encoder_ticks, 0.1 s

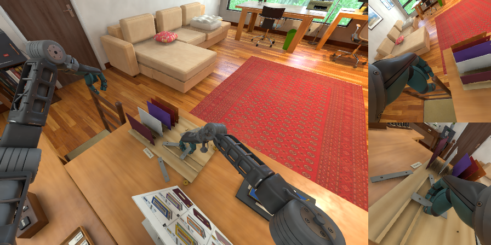R joints 72 -3 -85 46 -79 54 142, 584 147 31, -12 3 -99, 21 98 0, 21, tips 15 29 124, 24 65 126, 6 65 125, -10 41 66. L joints 60 56 -16 65 57 -89 -11, 602 598 280, -6 -1 -100, -100 -2 6, 20, tips 15 -29 124, 24 -64 125, 6 -65 125, -10 -40 66. Torso joints 305. Base. Camera 233 28 667, 62 24 -75, 36 -93 0
2870,2019,1080,2567,1152,2662,3664,21,15,29,124,24,65,126,6,65,125,-10,41,66,2728,2690,1866,2791,2697,1033,1928,20,15,-29,124,24,-64,125,6,-65,125,-10,-40,66,305,0,0,2048

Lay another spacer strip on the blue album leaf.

2870,2020,1080,2568,1151,2662,3665,10,15,35,124,24,59,126,6,60,125,-10,41,65,2727,2690,1866,2792,2698,1032,1929,20,15,-30,124,24,-64,125,6,-65,125,-10,-40,66,305,0,0,2048
